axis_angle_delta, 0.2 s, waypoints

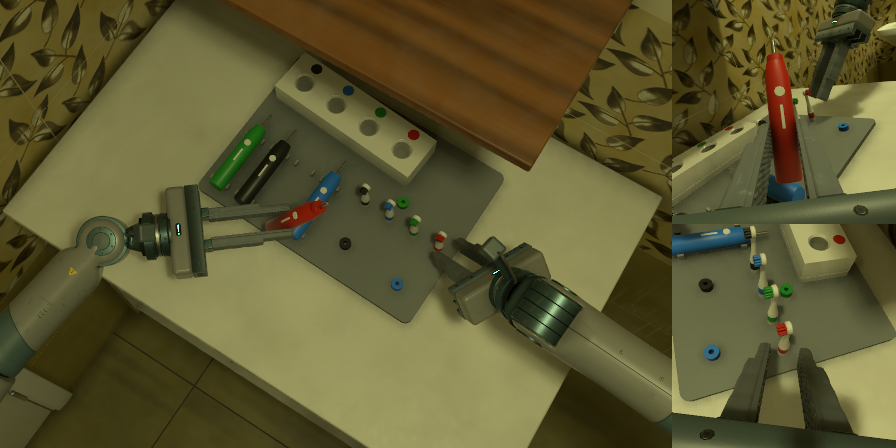R 632 -314 884, 55 33 -76, 51 -86 0, 29. L 669 -60 928, 14 -99 -8, -98 -12 -14, 26. Base. Camera 234 -137 2109, 34 0 -94, -1 -100 0

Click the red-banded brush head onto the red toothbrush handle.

right position: 1.4 0.9 -1.9; rotation: 0.08 -0.64 0.76 0.7
left position: 0.0 0.0 0.0; rotation: -0.98 -0.15 -0.15 0.1; gripper: 0.0
base: 0.0 0.0 0.0
